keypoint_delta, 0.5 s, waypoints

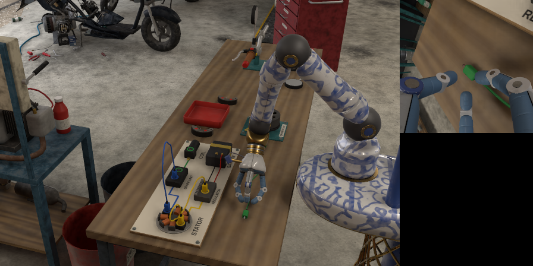R 160 967 1200, -17 74 -65, 20 67 72, 28, tips 0 -23 146, 19 11 146, -18 10 145. Base. Camera 1857, 0 51 86, 100 0 0

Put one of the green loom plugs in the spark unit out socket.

R496529483497494496499501501t500499501i501501501m498501501 B500500500
